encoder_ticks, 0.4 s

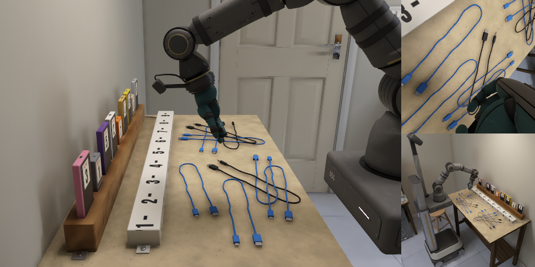R joints 9 32 -1 87 1 88 83, 430 -32 974, -31 66 -68, -31 -75 -59, 13, tips 14 21 90, 14 57 91, 5 37 62. Torso joints 564. Base. Camera 502 697 1243, -4 -94 -33, -100 4 1
2154,2413,2041,3033,2055,3046,2988,13,14,21,90,14,57,91,5,37,62,564,0,0,2048

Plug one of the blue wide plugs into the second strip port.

2081,2543,1981,2960,2123,3098,3369,13,14,21,90,14,58,92,5,36,63,564,0,0,2048
